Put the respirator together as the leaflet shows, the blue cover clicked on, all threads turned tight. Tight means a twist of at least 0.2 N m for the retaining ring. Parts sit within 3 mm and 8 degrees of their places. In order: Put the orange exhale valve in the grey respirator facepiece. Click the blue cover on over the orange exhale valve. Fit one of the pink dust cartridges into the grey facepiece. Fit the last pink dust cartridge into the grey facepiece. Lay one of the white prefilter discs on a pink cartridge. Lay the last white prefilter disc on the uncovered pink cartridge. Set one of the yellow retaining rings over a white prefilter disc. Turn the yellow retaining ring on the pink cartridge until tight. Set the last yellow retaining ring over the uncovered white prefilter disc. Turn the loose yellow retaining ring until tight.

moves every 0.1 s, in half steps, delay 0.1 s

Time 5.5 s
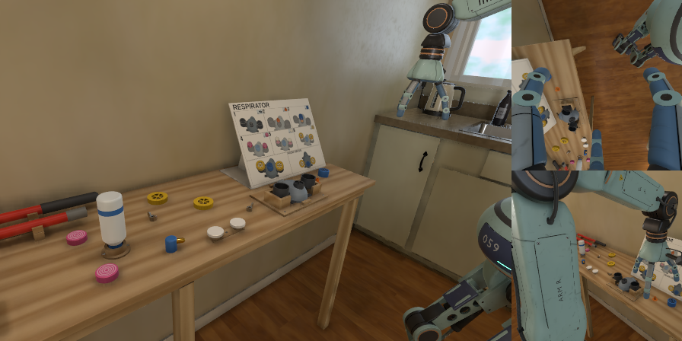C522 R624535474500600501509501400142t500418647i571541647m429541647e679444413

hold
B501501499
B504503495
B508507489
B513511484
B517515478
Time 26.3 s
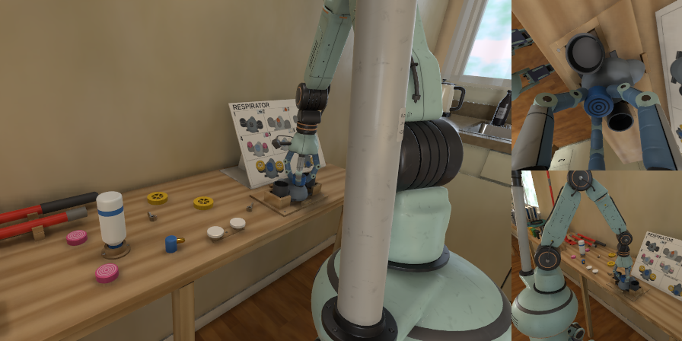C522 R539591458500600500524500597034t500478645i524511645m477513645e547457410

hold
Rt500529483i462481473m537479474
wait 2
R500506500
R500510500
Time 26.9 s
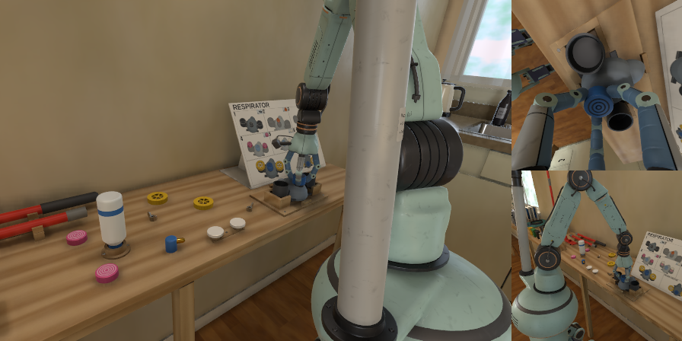C522 R539591458500600500524500597034t500478645i524511645m477513645e547457410

R500508500
hold
hold
Rt500522489i470485483m529483483
R500498500502500500500t500508497i489494496m511494496
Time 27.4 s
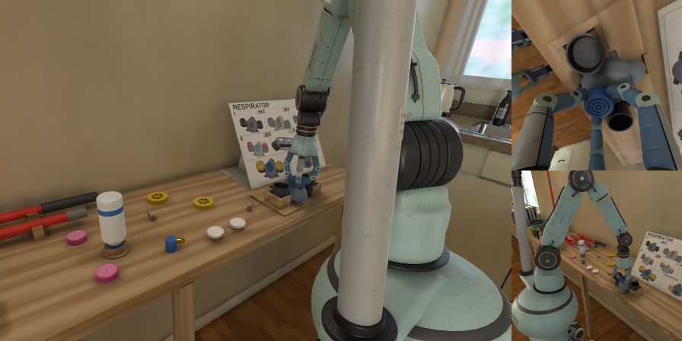C522 R539592458500600500524500597034t500478645i524511645m477513645e547457411

Rt500499500i501500500m499500500
R498494498t500497500i502501500m498501500
R490474490t500495500i504502500m496502500
R480454476500498500500t500481500i514510500m485509500
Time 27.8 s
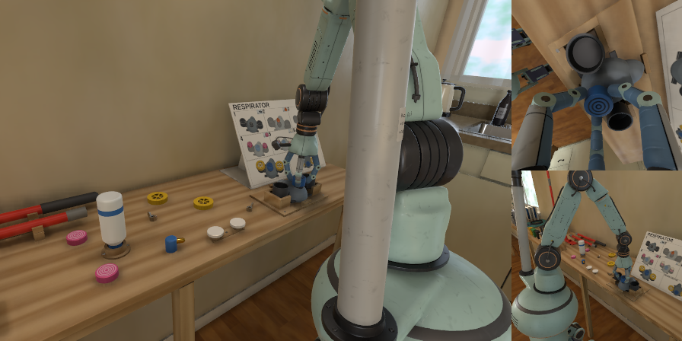C522 R539591457500600501524499597040t500475645i526512646m474515646e547457410

R457452453502496500500t500479501i516512500m481511500
R439462431502494500500i512509500m481511499
R429478419500494500500i505504500m493504500
R427492415500494500500m501499500
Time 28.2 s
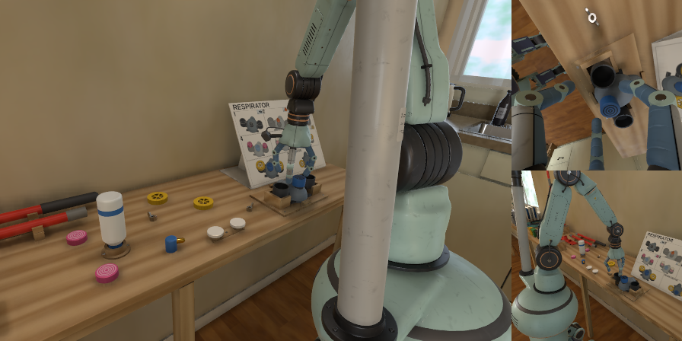C522 R529582446500600502521498598079t500454646i540523646m456526646e547451397

R425502413500494500500
R427506415500494500500
R425508415498494500500
R425508415498494502500
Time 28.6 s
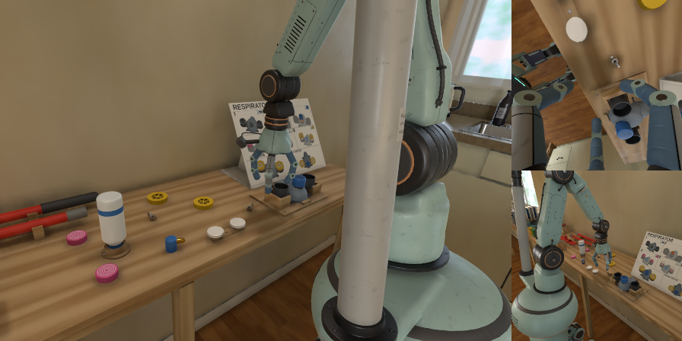C522 R513582428501600503517496598078t500453646i540523646m458524646e545448389

R425508415500494502500
R425508413500494500500
R425510415498494500500
R425510415498494502500
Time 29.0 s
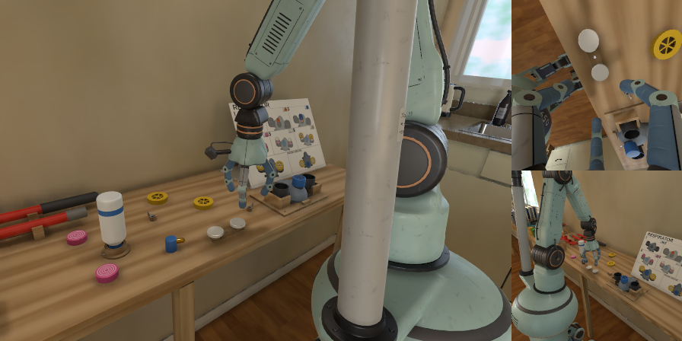C522 R497584410501600504513496599078t500453646i540523646m459524646e540449386

R425510413500494502500
R425508413500494502500
R425508415498494500500
R425510415498494500500
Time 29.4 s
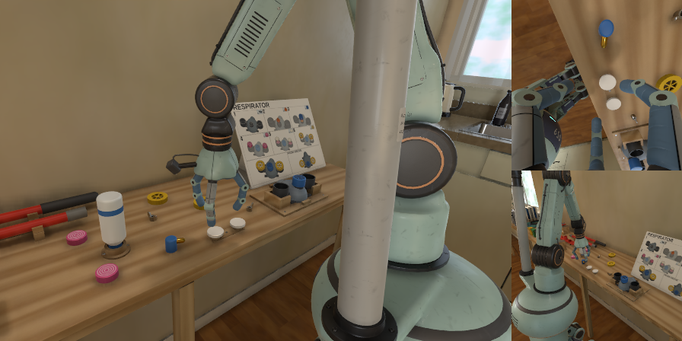C522 R481585391501600505508495600078t500453646i540523646m459524646e531451383

R421510415500496502500
R419510417500496502500
R415508423500494500500
R411508433498494500500
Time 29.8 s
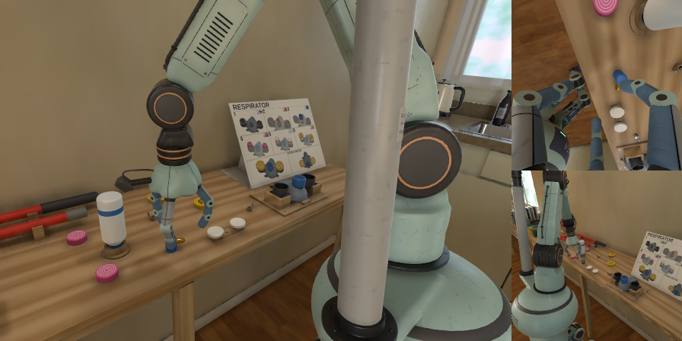C522 R464587373501600506505494600078t500453646i540523646m459524646e519456377

R403508449498494502500
R398508470498494502500
R406522493500494500500
R420538509500494500500
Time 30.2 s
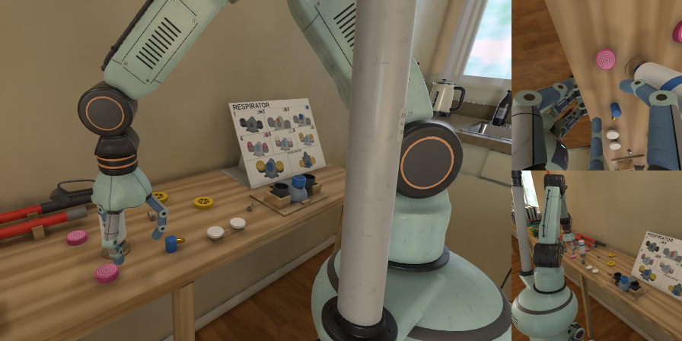C522 R443588364501600505500495600078t500453646i540523646m459524646e505464372

R450542511
R480536506
R496520502
hold
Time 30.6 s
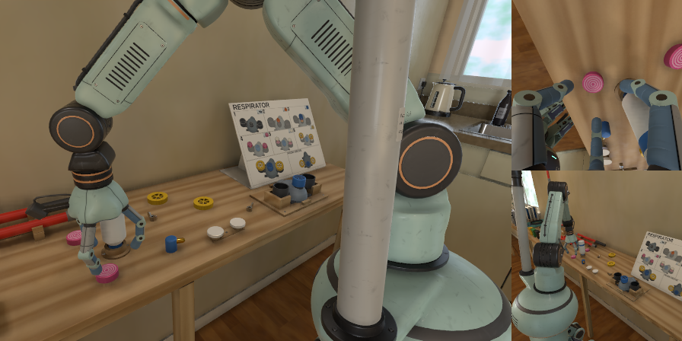C522 R434597366501600505498495600078t500453646i540523646m459524646e495474371

R502500500500500502500
hold
hold
hold
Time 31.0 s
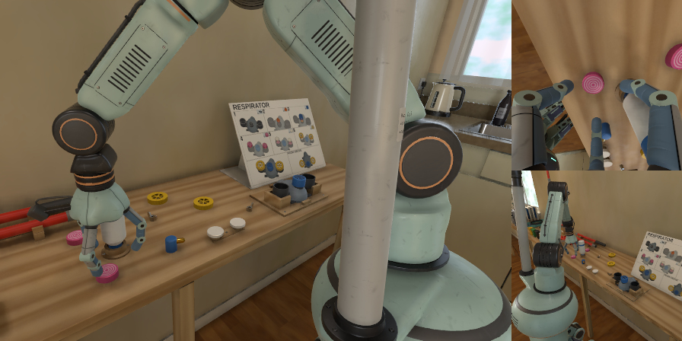C522 R434597366500600505498495600078t500453646i540523646m459524646e495474371

R496520494t500512500i490494500m510494500
R494538488
R494540490t500512500i490494500m510494500
R498532494t500512500i490494500m510494500
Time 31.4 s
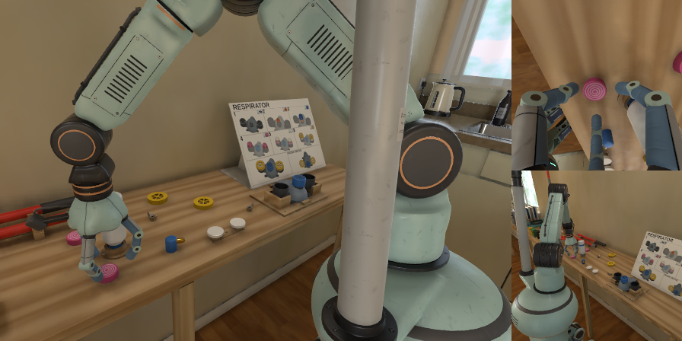C522 R433602364500600505498495600060t500463646i533519646m466519646e493476371

R502520498t500510500i490495500m510495500
R502510500t500505500i496498500m505497500
R500504500t500503500i496498500m504498500
Rt500502499i498499499m502499499
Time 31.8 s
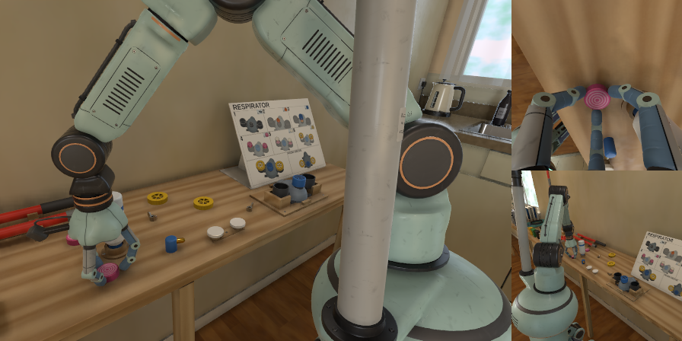C522 R433606364500600505498495600040t500473647i524514646m475514646e491479370

Rt500508497i490494496m510495496
Rt500503499i497498499m503498499
Rt500508497i490494496m510494496
Rt500513495i483490493m517490493
R500494500t500515494i481489491m519489491
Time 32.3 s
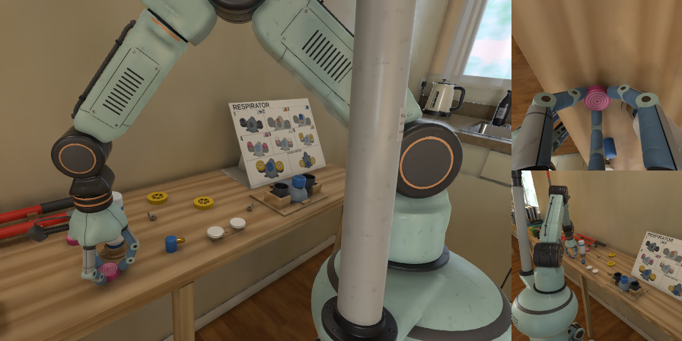C522 R433606364500600505498495600035t500475646i522513646m477513646e490479370

R502470500
R508440500
R524416500t500513494i484491492m516491492
R544412501t500512495i485491493m515492493
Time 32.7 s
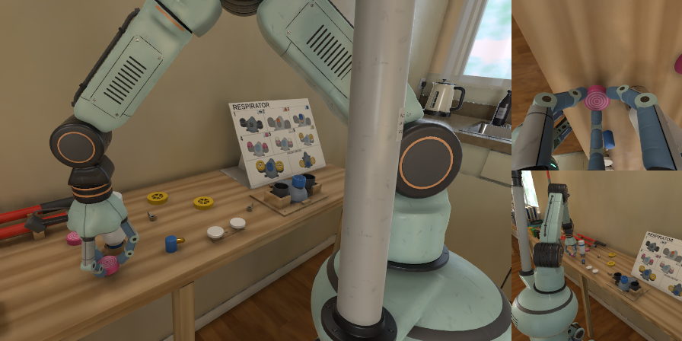C522 R434599364500600505498495600033t500476646i521512646m478512645e494475370

R572434505i485492493
R592460513
R596480531
R595488551
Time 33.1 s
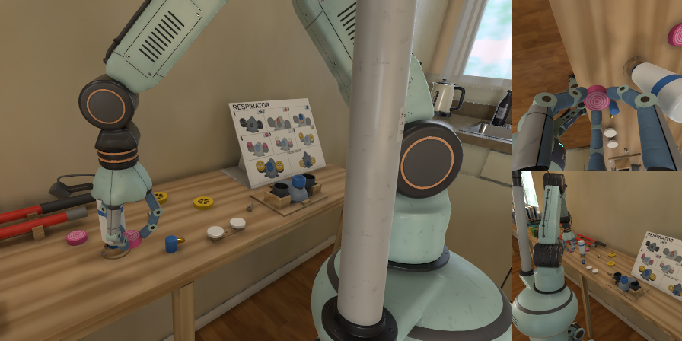C522 R448585365499600505498495600033t500476646i521512646m478512645e509461372

R589494567
R581496575
R577496579
R575496581
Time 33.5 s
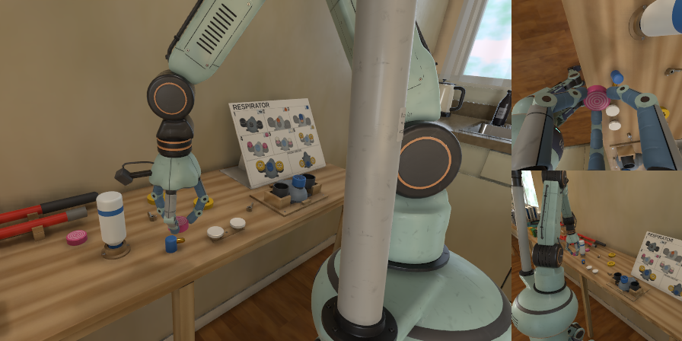C522 R467583378499600505498495600033t500476646i521512646m478512645e523454378

R573498583
R571498585
R571498583
R571498585
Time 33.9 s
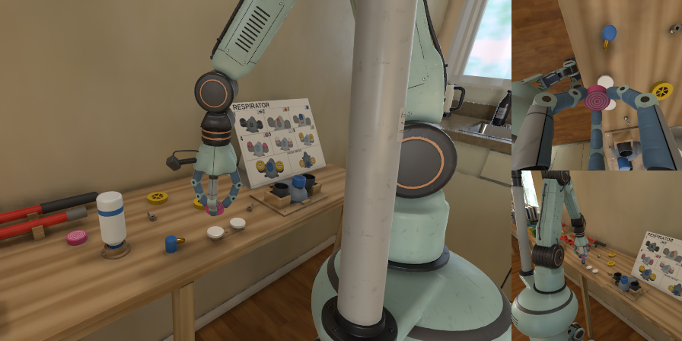C522 R484583396499600505498495600033t500476646i521512646m478512645e534450383

R571498585
R571500587
R571498587
R571498585
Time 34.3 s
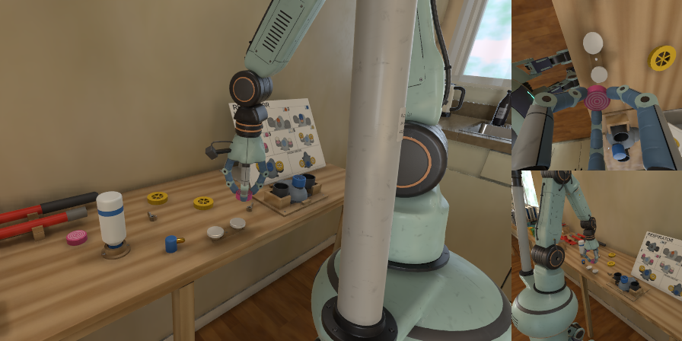C522 R499582414499600505498495600033t500476646i521512646m478512645e541448385

R571498585
R571500585
R571500587
R573498589
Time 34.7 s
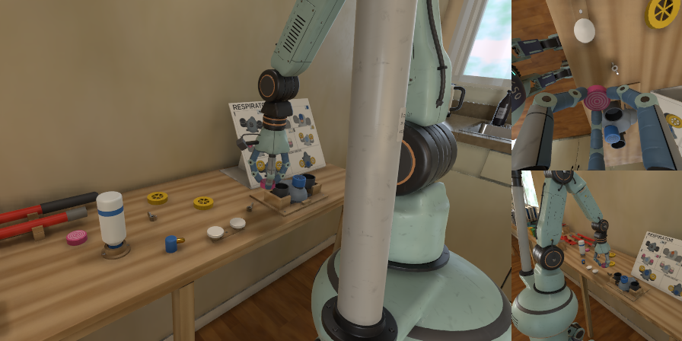C522 R515582432500600505498495600033t500476646i521512646m478512645e545449389

R571498585
R571500585
R571500587
R571500587500500500500
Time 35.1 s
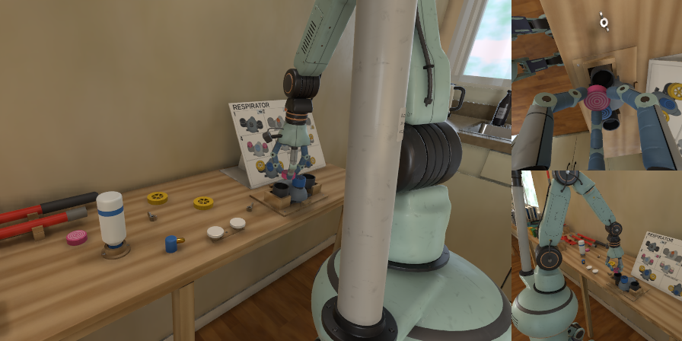C522 R531582450500600505498495600033t500476646i521512646m478512645e547451397

R567500583
R561500573i486491493
R545500553
R529500536
